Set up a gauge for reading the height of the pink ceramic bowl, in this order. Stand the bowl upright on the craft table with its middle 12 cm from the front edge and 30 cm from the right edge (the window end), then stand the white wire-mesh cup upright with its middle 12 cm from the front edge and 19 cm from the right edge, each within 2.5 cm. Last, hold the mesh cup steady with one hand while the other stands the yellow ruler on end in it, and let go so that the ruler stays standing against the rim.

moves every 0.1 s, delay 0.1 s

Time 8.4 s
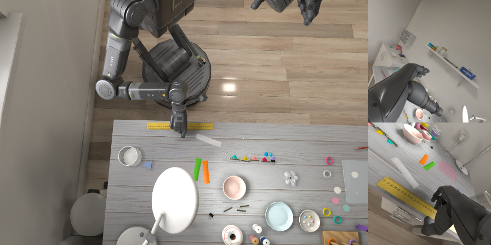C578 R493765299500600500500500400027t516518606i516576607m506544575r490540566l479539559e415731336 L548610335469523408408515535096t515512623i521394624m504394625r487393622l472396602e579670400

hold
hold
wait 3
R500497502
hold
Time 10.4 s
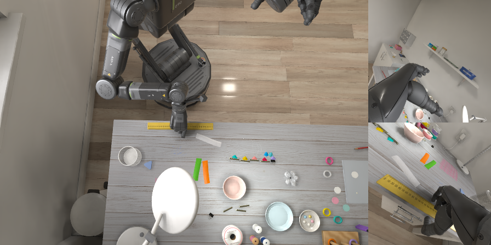C578 R493767299500600500500500400027t516518606i516576607m506544575r490540566l479539559e415732337 L548610335469523408408515535096t515512623i521394624m504394625r487393622l472396602e579670400

hold
R500499501i500501501
hold
hold
R500499501
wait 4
Rt501503500i500498501
R500500501t502508500i501492500
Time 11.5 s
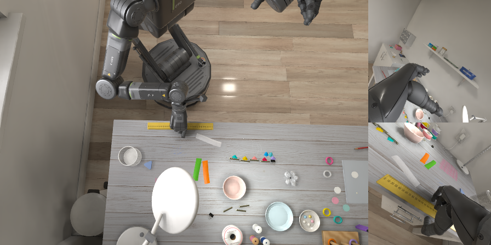C578 R493767299500600500500500400027t516518606i516576607m506544575r490540566l479539559e415732337 L548610335469523408408515535096t515512623i521394624m504394625r487393622l472396602e579670400

Rt501512500i501488500
Rt501510500i501488500
Rt500505500i500498500
Rt499497499m500500499
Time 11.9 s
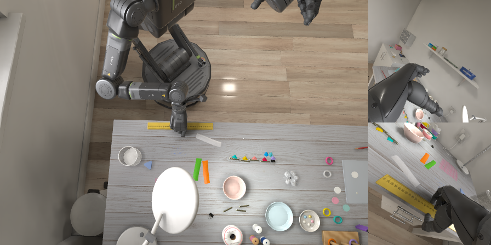C578 R493767299500600500500500400017t517524608i517569609m506544575r490540566l479539559e415732337 L548610335469523408408515535096t515512623i521394624m504394625r487393622l472396602e579670400

Rt500498498i501496498m500500497r500500497l500500497
Ri501496498l501500497
Rt501503499i501495499m500500497r500500497
Rt500504499m500500497r500500497l501501498
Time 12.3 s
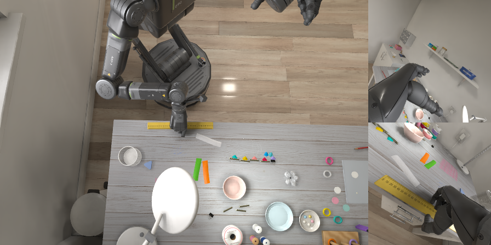C578 R493767299500600500500500400018t517522606i518567607m506544572r490540563l479539557e415732337 L548610334469523408408515535096t515512623i521394624m504394625r487393622l472396602e579670399

Rm500500497l500500498
R501499501m500500497r500500497l500500498
R501497501m500500497r500500497l500500498 Lt500495501i500505501m500506500r500506500l500504502
R501494501m500500497l500501498 Lt500489501i500511501m500511500r500511500l500508504
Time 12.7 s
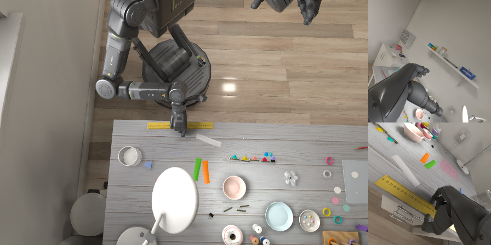C578 R493767299500600500500500400017t517523607i518568608m506544569r490540560l479539555e415732337 L547610335469523408408515535096t515512623i521394624m504394625r487393622l472396602e579670400

R500490500 Lt500489501i500512501m500512500r500512500l500508504
R500487501m500501498r500501499l500501499 Lt500488500i500512500m500512500r500512500
R500482501 Lt500488500i500511500m500512500r500512500l501506503
R501476501 Lt500488500i500511500m500512500r500512500l501510503
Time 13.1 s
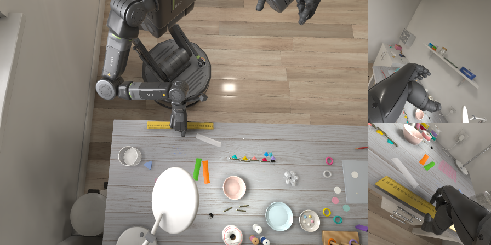C578 R493763299500600500500500400017t517524607i517568608m506544566r490541558l479541553e416731336 L548610335469523408408515535074t515498624i521410626m504409625r488408622l472404607e579670400

R504468499500500498500m500500499r499501499 Lt500487500i500511500m500512500r500512500l500514502
R509460498500500495500 Lt500488500i500512500m500512500r500512500l500515501
R517457496500500491500 Lt500495500i500503500m500503500r500505500l500508500
R526457494500500486500e519498489 Lt500493499i500505499m500502499r500506500l500506500
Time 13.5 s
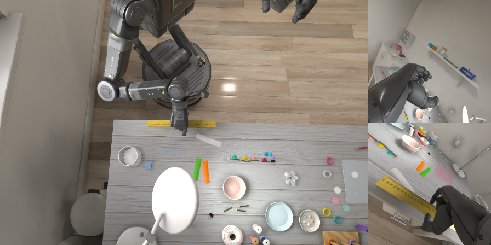C578 R495749298505600500500500400017t517524607i517568608m506545565r490541558l478541553e421730332 L548610335469523408408515535044t515483624i521424626m504424625r488423622l472421609e579670400

R532461492500500482500e520500491 L502504500500499501500t500501500i500503500m500502500r500502500l500502500e503501502
R534465492499500480500 L505513497502498503500t500497500i500504500m500505500r500503500l500503500e508504506
R534469492499500480500 L508523493503497506500t500491499i500505500m500503500e512507510
R533471492500500480500 L510531491504496508500t502476494i500512497m500506498e515508513
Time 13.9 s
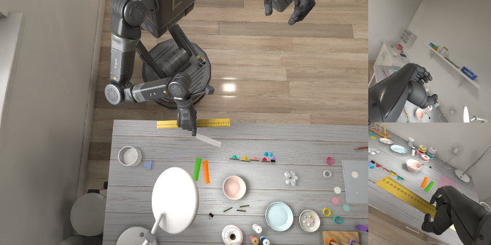C578 R510734295530595500500500400017t517524607i517568608m506545564r490542558l478541553e430730329 L549614333470524408406512533039t515481624i521427625m504426625r488426622l472425609e581672402

R531474492500500480500 L512537488504495510500t500499500i500501500m500501500e517507516
R529477493499500480500 L513543485505494511500t499507502i500496501e518505518
R527480494499500480500 L512546484506494511500t499513503e517502518
R525483494500500479500 L510547483506493511500e513501514
